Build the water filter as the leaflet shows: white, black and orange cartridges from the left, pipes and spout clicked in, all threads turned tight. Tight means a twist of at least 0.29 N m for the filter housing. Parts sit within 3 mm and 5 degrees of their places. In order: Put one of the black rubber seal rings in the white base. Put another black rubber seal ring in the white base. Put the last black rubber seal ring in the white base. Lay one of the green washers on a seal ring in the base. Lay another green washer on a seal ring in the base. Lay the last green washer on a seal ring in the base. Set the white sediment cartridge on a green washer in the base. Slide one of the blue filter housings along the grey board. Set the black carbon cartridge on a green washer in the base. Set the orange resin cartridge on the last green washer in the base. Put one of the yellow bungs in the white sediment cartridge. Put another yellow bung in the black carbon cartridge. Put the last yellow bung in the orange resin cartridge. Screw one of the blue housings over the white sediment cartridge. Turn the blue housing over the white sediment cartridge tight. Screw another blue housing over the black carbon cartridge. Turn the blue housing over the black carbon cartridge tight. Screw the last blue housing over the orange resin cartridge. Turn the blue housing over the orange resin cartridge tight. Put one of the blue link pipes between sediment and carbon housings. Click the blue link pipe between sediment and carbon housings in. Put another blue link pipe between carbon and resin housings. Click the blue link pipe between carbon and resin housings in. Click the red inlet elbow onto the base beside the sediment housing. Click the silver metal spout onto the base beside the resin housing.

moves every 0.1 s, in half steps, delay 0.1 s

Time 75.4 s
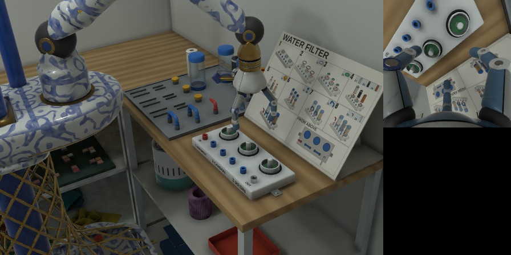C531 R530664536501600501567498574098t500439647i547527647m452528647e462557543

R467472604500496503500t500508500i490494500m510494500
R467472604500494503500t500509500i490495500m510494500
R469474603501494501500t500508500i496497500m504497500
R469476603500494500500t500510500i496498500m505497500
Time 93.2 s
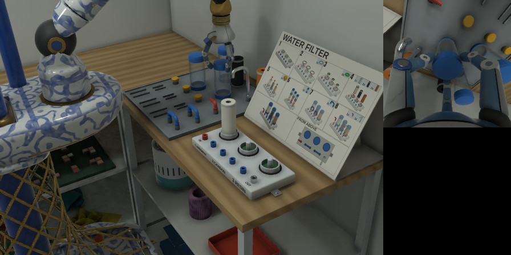C531 R517663619500600500454500589058t500464647i532519647m467519647e461558578

Rt500492500i506504500m494503500
Rt500493500i505503500m495503500
Rt500495500
R500500500
hold
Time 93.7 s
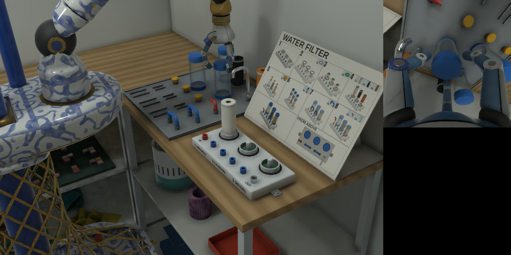C531 R517663619500600500454500589071t500457647i537522647m462522647e461558578

hold
R500472500t500505500i496497500m504497500
R503446503
R512434516500498500500t500505500i495497500m504497500
R527440533500494500500t500503499i495498499m504498499
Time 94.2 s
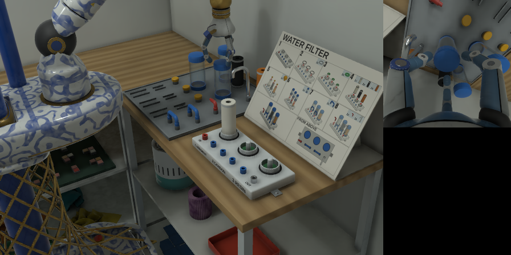C531 R517655619500600500454500589063t500461647i534520647m465520647e459555578

R546472558500494500500t500511497i486492496m514492496
R557508572500494500500t500503499i496498499m504498499
R554534572500494500500t500499501i503501501m499501501
R544542558i507504502
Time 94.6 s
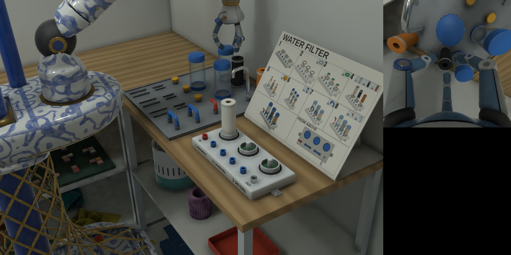C531 R527651632499600500449500586046t500467645i526515645m473515645e464564584

R524540532501498499500
R511534512
R504520502
hold
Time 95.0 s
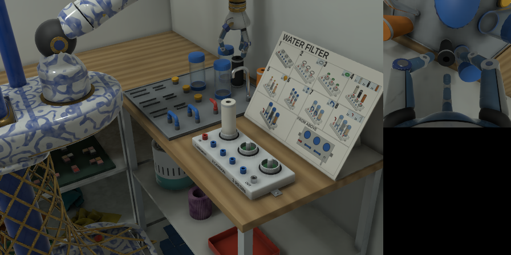C531 R532659638499600500448500586057t500463647i532518647m468518647e468577591

hold
hold
hold
R499518499500494500500
R499538499500488500500
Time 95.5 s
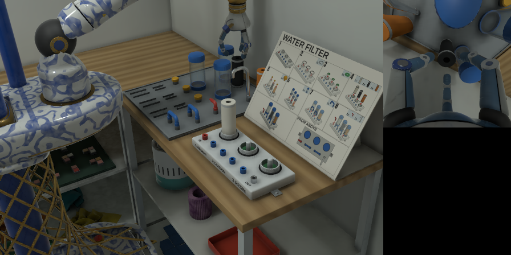C531 R532659638500600500448500586057t500463647i532518647m468518647e469577591

R500546500
R500546500
R500538500
R499526499
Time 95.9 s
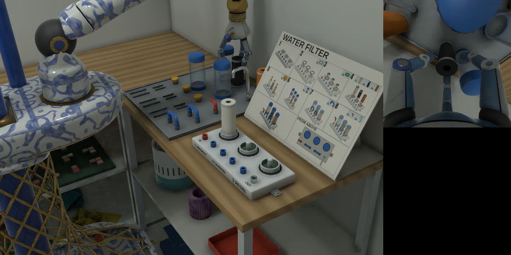C531 R532668638500600500444500583057t500463647i532518647m468518647e470581592

R500512500
R500504500
hold
hold
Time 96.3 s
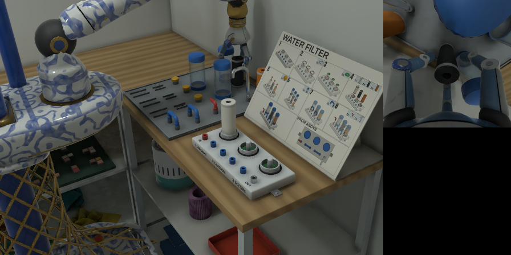C531 R532672638500600500444500583057t500463647i532518647m468518647e471583592

Rt500503500i498499500m503499500
Rt500505500i496497500m505497500
Rt500505500
Rt500505500i496497500m504497500
Rt500505500i496498500m505497500
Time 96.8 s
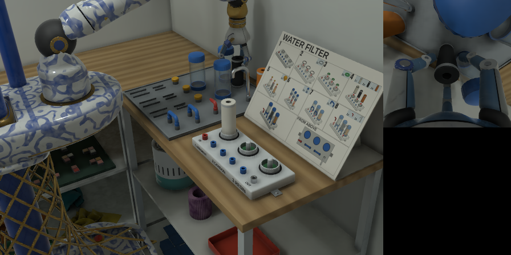C531 R532672638500600500444500583049t500468647i529516647m472516647e471583592

Rt500505500i495498500
Rt500505500i495498500m505498500
Rt500501500i496498500m501500500
Rt500499500i496497500
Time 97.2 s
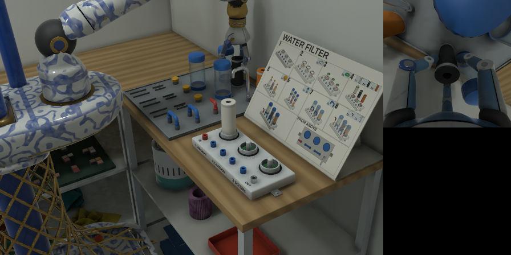C531 R532672638500600500444500583040t500472647i524514647m476514647e471583592

Rt500505498i495497498m507495497
Rt500514495i486492493m517490492
Rt500518493i481489490m521487489
R499494499m520488490
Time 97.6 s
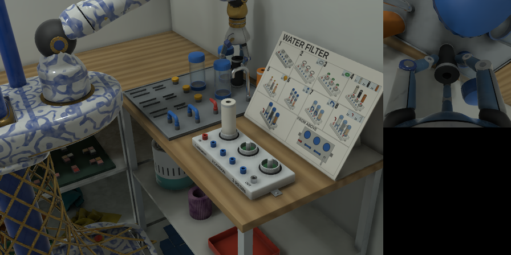C531 R532672638500600500444500583037t500473647i522513646m477514647e471583592

R500472497
R500446494
R501418489
R500400482t500517493i481489490m521487490
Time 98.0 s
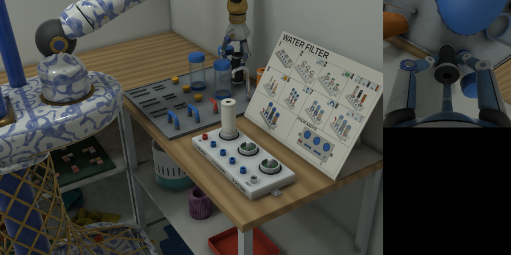C531 R532666637500600500444500583036t500474646i522513646m477513646e470580591

R500394479500502500500t500519492i479488489m523486488
R500396473t500521491i476486487m526485486
R501408456500502500500t500522490i475486486m527484485
R499424436
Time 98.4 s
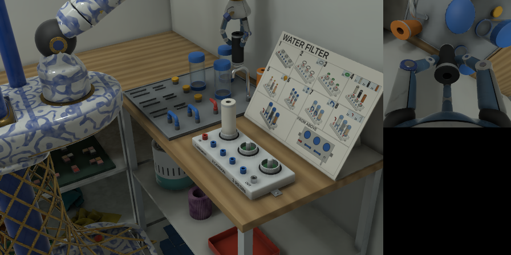C531 R532645633500600500445500583035t500474646i522513646m477513646e466569587

R498450413499502501500
R497472401499502501500
R497482395
R497482392499502501500
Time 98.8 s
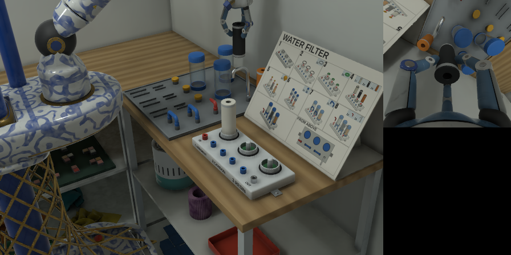C531 R531633615500600500446500584035t500475646i522513646m478514646e462557576

R497482392
R499484394500502500500
R497486395500502500500
R496490394
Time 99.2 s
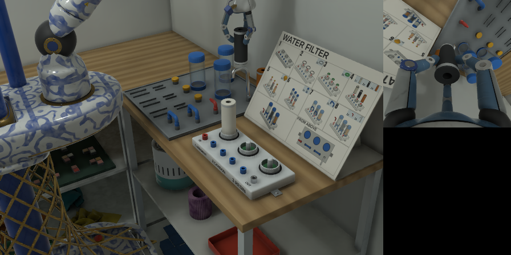C531 R531630592501600500447500585035t500475646i522513646m478514646e457549564

R499500394499502501500
R499510394
R497518395499502501500
R496520396
